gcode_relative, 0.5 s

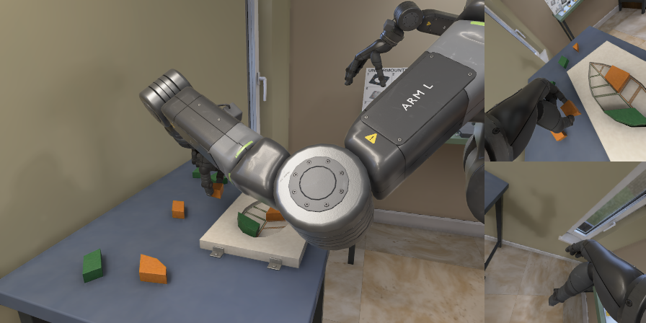R 313 -429 1068, 0 0 -100, 98 -17 0, 96, tips 15 -12 123, 21 106 124, 4 106 125, -13 107 122, -28 104 102. L 462 234 931, 0 -2 -100, -16 99 -2, 16, tips 15 -25 124, 15 -67 125, 6 -45 63, -10 -42 56, -22 -41 51. Camera 84 748 1201, 49 -81 -33, -86 -51 -3

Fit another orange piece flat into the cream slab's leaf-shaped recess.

T2 G91 G1 X-34.1 Y-23.7 Z-0.2 A0.0 B0.1 C-20.9 S0.8
